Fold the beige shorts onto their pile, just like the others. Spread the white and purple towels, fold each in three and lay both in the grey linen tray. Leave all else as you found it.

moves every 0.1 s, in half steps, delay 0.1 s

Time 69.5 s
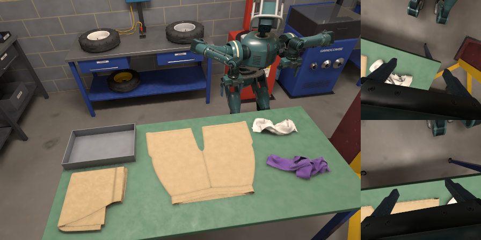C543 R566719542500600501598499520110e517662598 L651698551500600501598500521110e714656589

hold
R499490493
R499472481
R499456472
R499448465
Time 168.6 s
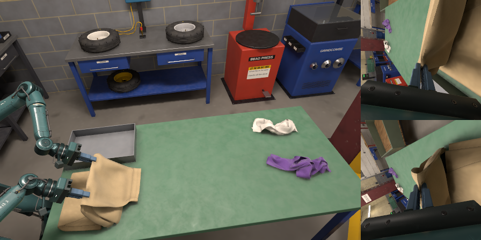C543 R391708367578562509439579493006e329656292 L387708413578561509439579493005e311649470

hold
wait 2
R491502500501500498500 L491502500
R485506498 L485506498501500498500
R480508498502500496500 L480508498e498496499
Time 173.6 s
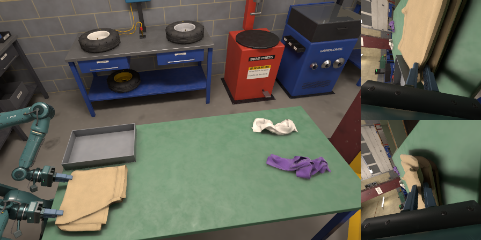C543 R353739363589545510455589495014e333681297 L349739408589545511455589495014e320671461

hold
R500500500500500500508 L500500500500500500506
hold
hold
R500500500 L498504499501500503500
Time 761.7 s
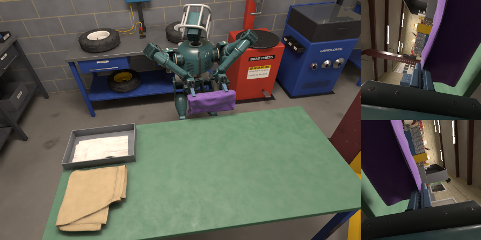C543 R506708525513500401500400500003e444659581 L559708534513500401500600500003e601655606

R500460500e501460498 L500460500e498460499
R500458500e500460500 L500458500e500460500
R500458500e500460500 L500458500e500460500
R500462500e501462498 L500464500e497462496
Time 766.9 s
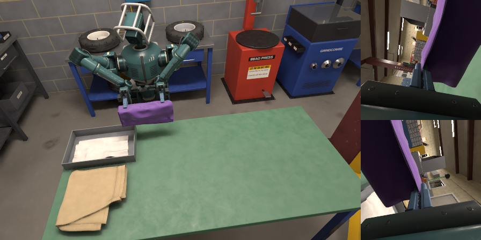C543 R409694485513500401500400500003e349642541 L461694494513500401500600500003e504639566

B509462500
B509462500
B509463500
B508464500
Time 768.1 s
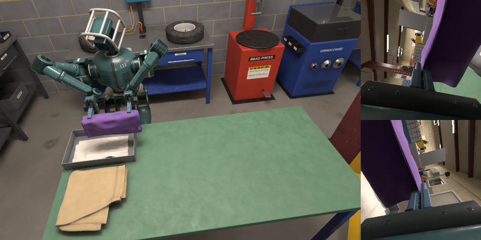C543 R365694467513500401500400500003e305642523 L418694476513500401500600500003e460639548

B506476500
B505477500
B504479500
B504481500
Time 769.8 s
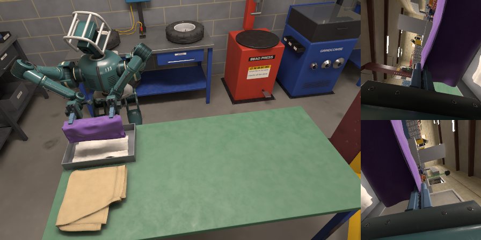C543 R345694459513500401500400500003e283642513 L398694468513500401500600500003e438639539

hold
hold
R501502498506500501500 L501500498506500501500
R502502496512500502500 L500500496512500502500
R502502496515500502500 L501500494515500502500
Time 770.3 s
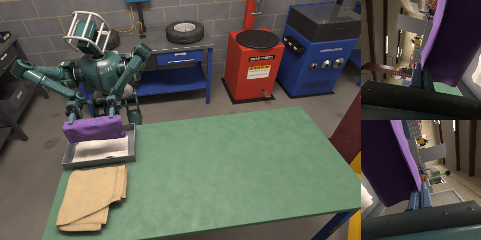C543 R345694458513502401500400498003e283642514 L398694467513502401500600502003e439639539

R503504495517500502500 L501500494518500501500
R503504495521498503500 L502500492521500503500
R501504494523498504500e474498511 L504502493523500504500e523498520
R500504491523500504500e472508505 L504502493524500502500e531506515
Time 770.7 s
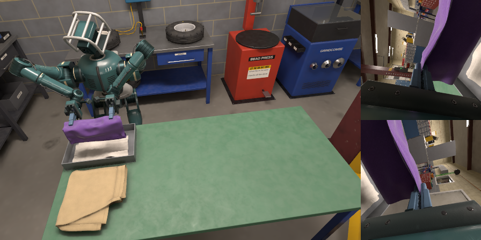C543 R346695457513513402501401487003e279640516 L398694466513513402499599513003e442636543

R500506491525500505500e479504505 L503504490526500503500e526504514
R502506492525500505500e486498508 L503504490526500503500e524506511
R502506492528500504500e486502504 L502504492526500503500e523510508
R502506492528500504500e484510500 L503508490528500504500
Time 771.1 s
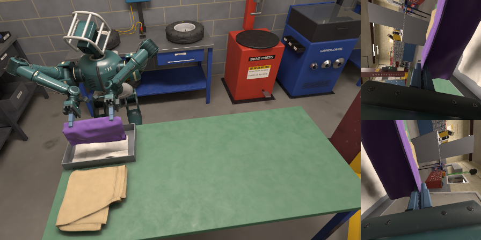C543 R346696455512534407504406467003e275641518 L398695464513534407496594533003e448637546

R502506492528500504500e489506499 L504506489529500505500
R502508492528500504500 L503506490529500505500
R502508492528498504500 L502508492528500504500
R502510492528498504500 L502510492528500504500
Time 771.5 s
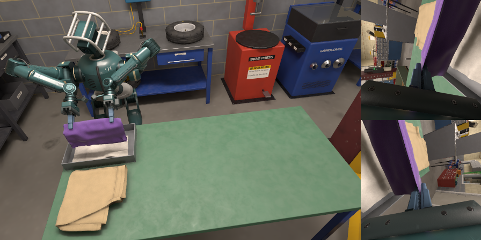C543 R346698454511553416507415447003e273642518 L399696462511553416493585553003e449637547

R500510491528500504500 L502510492528500504500
R502512492528500504500 L502510492528500504500
R501512494525500505500 L500512491526500503500
R499510493523500504500 L499512493524500502500
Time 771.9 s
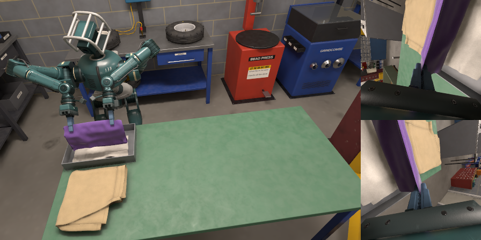C543 R347700452510568427509426433003e274642517 L399698460510568427491574567003e449638546

R499510493523500504500 L501512494524500502500
R501510494521500503500 L501510494521500503500
R501510494520500502500 L501510494519500503500
R498510495517500502500 L501508494517500502500
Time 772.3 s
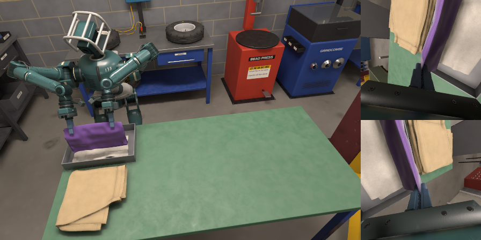C543 R347702451508580440511440421003e276644514 L399700459508580441489560579003e447641542

R498508495514500503500 L501508494513500501500
L501504498507500499500
L500502500
hold
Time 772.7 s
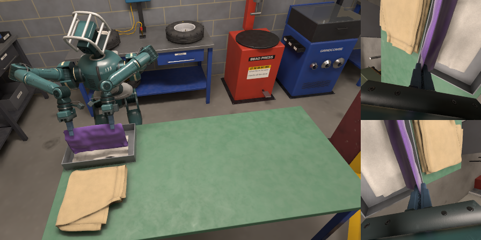C543 R347704450507587450512450414003e278646512 L399702457507586450489550586003e446643539

hold
L500500500502500501500
hold
hold
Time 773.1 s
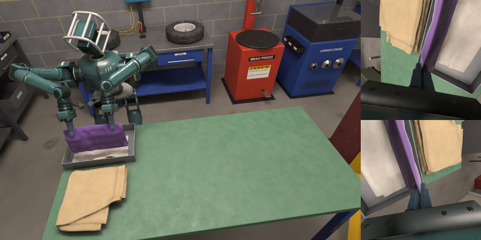C543 R347704450506586450512450414003e278646512 L399702457507586450489550586003e446643539

hold
hold
hold
R498502495 L498502495
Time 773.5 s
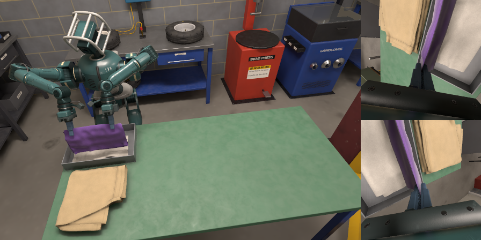C543 R347704450506586450512450414003e278646512 L399702457506587451489550586003e446643539

R496504491 L498504487
R493508487 L495506484
R493508487 L494506485
R493508487 L496508486
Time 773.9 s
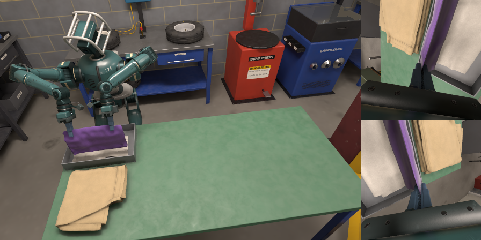C543 R346705448507586450512450414003e278647512 L399703455506587451489550586003e445644537

R495508488 L495508488
R495510488 L495510488
R497510489 L497510489
R498512492 L498512492
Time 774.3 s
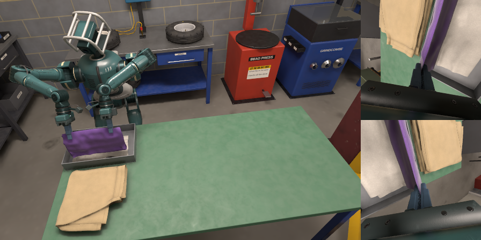C543 R345707445506586450512450414003e277648511 L398705452506587451489550586003e443645535

R497514496503500499500 L497514494
R498516499e503500499 L497516496
R498518499 L501518498
R502518501 L502520501
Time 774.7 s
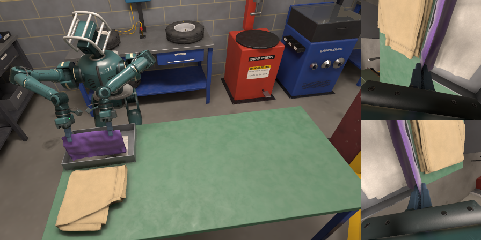C543 R344710444507587451511451414003e278649510 L397708451506587450489550586003e442647534

R501520503 L501522503e498500499
R499520506 L499520506
R498516508 L497516510
R497514514 L498514515
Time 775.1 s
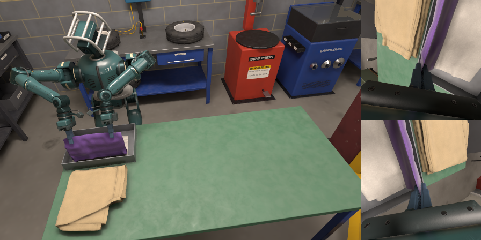C543 R344714445507587451511451414003e278650509 L397712452506587450489550586003e442647533

R497514519 L498514520
R498512520 L497512521
R498514520 L498514520
R498514520 L498516520
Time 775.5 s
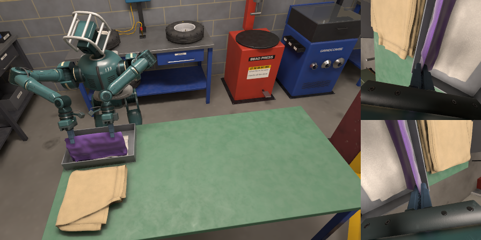C543 R344717448507587451511450414003e276650510 L397715455506587450489550586003e443647534

R498514517 L497516519
R498516517 L498516517
R498516517 L498516517
R498516517 L498516520
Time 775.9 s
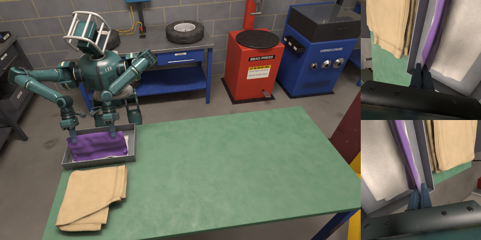C543 R343720452507587451511451414003e275650510 L396719459506587450489550586003e444647535

R498516517 L498516520
R499516518 L497516519
R498516517 L498516517
R497516519 L498516517
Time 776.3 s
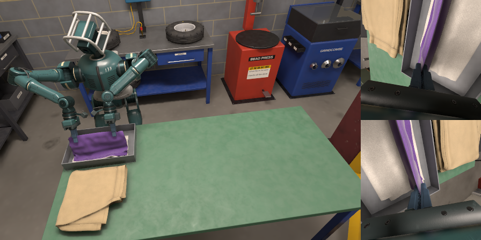C543 R343724456507587451511450414003e274651510 L396722464506587451489550586003e445646536

R498516517 L497518519
R499516518 L498518517e498496504
R498516517 L499518518
R498516517 L498516517
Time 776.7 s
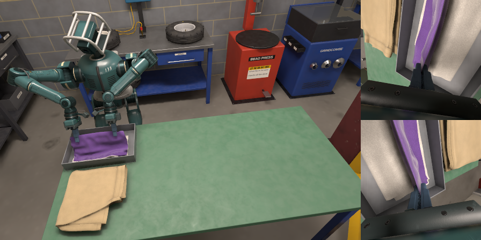C543 R343727460507587451511451414003e273651510 L395726467506587451489550586003e445646536

R498516517 L498516517e511512497
R498516517e494512494 L498518517e515518494
R498516515e490518492 L498518517e514516496
R497516514e494514494 L497514514
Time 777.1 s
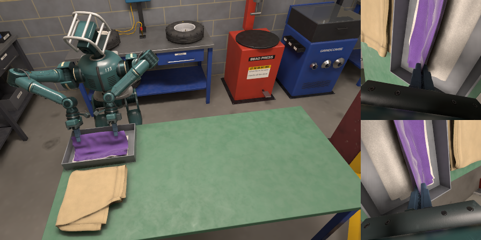C543 R342731463507587451511451414003e272653510 L395730471507587451489550586003e447648535

R498514515 L498516515
R498514515 L498516515
R498516512 L498516515
R498516512 L498516512
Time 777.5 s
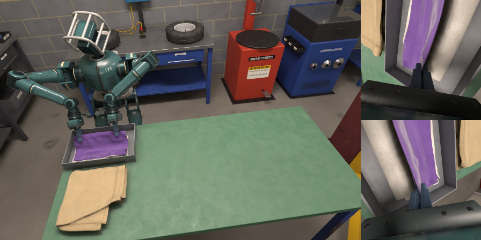C543 R342734467507587451511450414003e271655509 L394733474507587451489550586003e447650535

R498514512 L498516512
R498514512 L498514512
R499514511 L498514512
R499514511 L498514512
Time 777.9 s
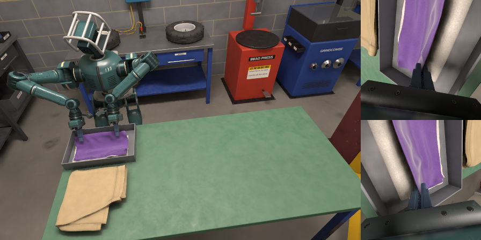C543 R341737469507587451511451414003e271656509 L394737477507587451489550586003e447650534

R499514511 L499514511
R499512511 L500514509
R500512509 L500512509
R500512509 L501512507
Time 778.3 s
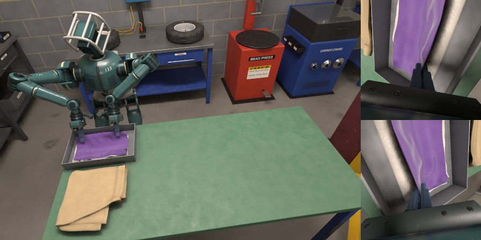C543 R341740472507587451511450414003e271657508 L393740480507587451489550586003e447652533

R500510509 L499512506
R499510506 L499512506
R500510504 L499510506
R501506503
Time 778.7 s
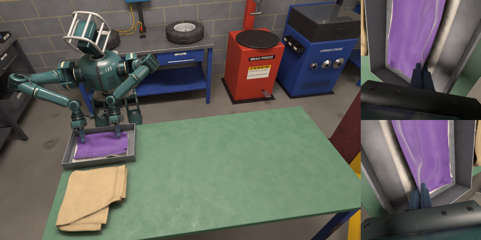C543 R341742473507587451511450414003e272658507 L393742481507587451489550586003e447653532

hold
hold
hold
R498500504506500501510 L502500501506500501510
R497500505512500502507 L501500503512500502506
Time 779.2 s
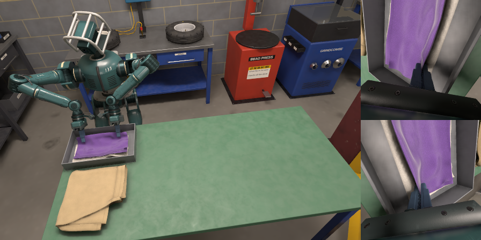C543 R341743474507587451511451414003e272659507 L393743482507587451489550586003e447653532

R500498504515500502500 L500500504514500503500
R500498504515500502505e504492502 L499500506515500502500e499496502
R497500505514500503500 L500500504515500502505
R499500506514500503507 L500500504515500502509
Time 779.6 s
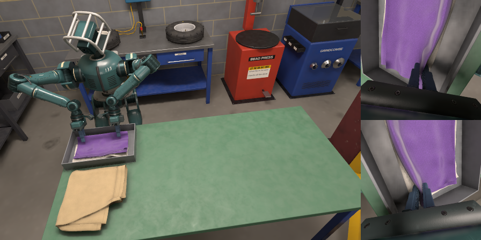C543 R340743475505592460512460409013e272658507 L393743483505591460488541591008e448653532

R499500506515500502500 L500500504517500502500
R499502506515500502503 L500500504515500502503
R499502506515500502500 L500502504515500502500
R500500504515500502503 L499502506515500502500
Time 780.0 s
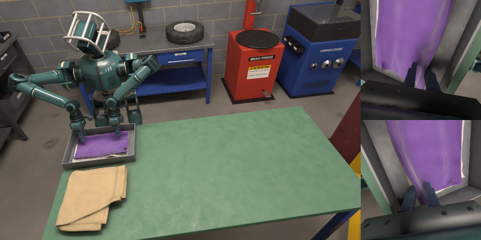C543 R340743476504595469512469406023e272658507 L393743483504595469487531594020e448654532

R500500504515500502500 L499500506514500503500
R497502505514500503504 L500500504514500503505
R499502506514500503500 L500502504515500502500
R499500506515500502503 L500502504515500502503
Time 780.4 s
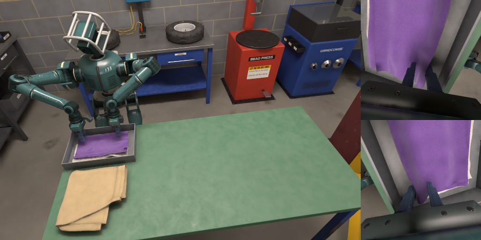C543 R340743477502598482513482403030e272660506 L393743485502598482487519597025e449656531

R499500506515500502500 L498500504515500502500
R500500504515500502503 L500500504515500502503
R500502504514500503500 L500502504515500502500
R500500504514500503500 L500502504514500503500
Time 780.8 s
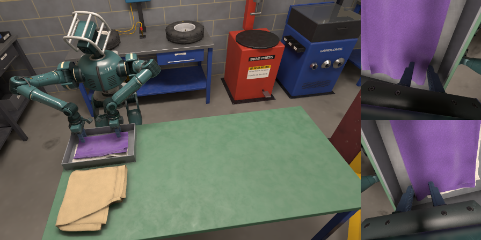C543 R340743479501600493513493401036e273661505 L393743486501600493487507599031e448659530

hold
R499500502503500499500 L499500502503500499500
hold
hold
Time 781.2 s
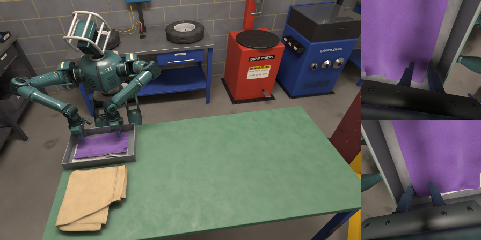C543 R340743479500600500513500401036e274663504 L393743486499600500487500599031e448661529

hold
R500488500 L503488499
R500476500 L502474501e500482509
R500466500 L500466500
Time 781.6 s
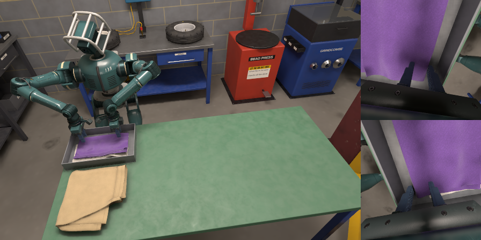C543 R340742479500600500513500401036e273662505 L393742486500600500487500599031e448660529

R500462500e500480509 L500464500
R500460500e501476510 L500460500
R500458500499500502505 L500456500500500500506
R500454500496500500500 L502454501496500498500
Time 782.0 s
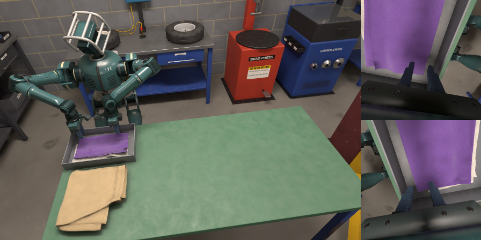C543 R340736479500600500513500401036e273658507 L393736486500600500487500599031e448656531

R499450497492500498511 L503452499492500498508
R498448499489500499500 L503448499489500499500
R497448501489500499505 L504446500488500498506
R497446501487500499500 L508446502488500498500
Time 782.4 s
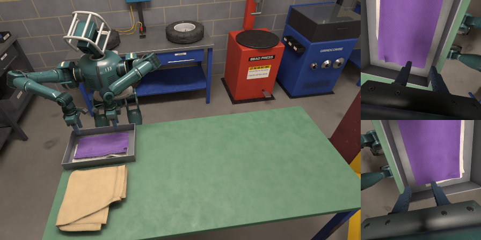C543 R340724479501600494513494401047e271654510 L393724486500600495487505599044e449651535

R495446502487500499506 L509446505487500499506
R495446504488500498500 L511446506487500499500e511472534
R494446503488500498505e487474527 L511446506488500498506e508470534
R491446504487500499500 L512446507488500498500
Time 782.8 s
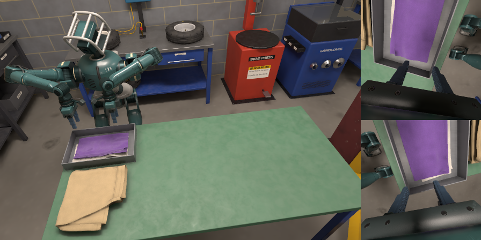C543 R339712480502599485513485402058e268649515 L395712487502599484487516598056e452645541

R492446507487500499505 L515448510488500498506
R493448508488500498500 L515448510488500498500
R491450509489500499505 L515450510488500498505
R489454508489500499500 L515454510489500499500
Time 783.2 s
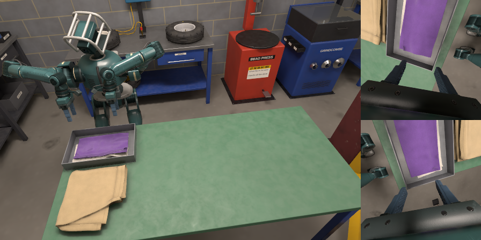C543 R337700481503597475512475404068e265644520 L398700489503597475488525596068e455641549

R492456507489500499504 L517458511489500499504
R492460507491500500500 L515460510489500499500
R492464507491500500500 L513464509492500498503
R492470507491500500500e491488520 L513470509494500499500e507490524
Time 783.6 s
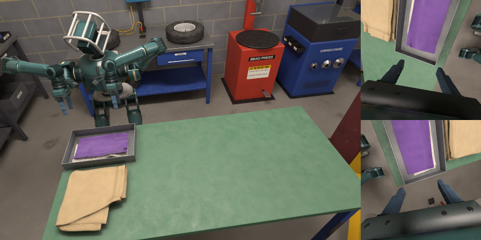C543 R335690483504594467512467406077e262642525 L401690491504594467488534593077e459639555

R493474505494500499500 L510474508494500499500
R495484504 L506484506
R499496502500500500503
hold
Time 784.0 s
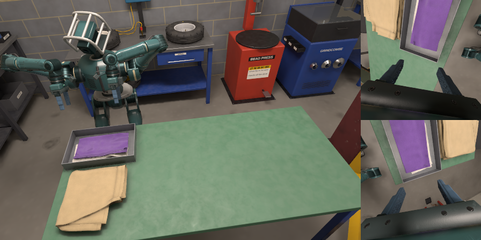C543 R334685484505593463512463408077e260640528 L403685493505593463488537592080e460637559

hold
hold
hold
hold
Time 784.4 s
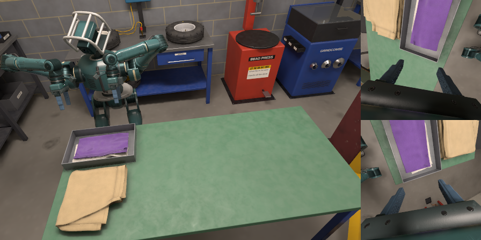C543 R334685484505593463512463408080e260640528 L403685493505593463488537592080e460637559

hold
hold
hold
hold
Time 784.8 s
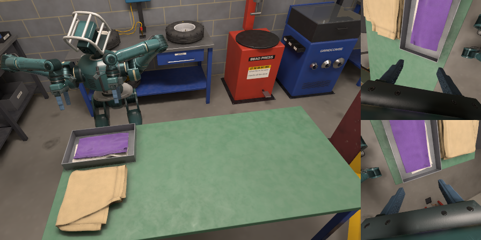C543 R334685484505593463512463408080e260640528 L403685493505593463488537592080e460637559

done
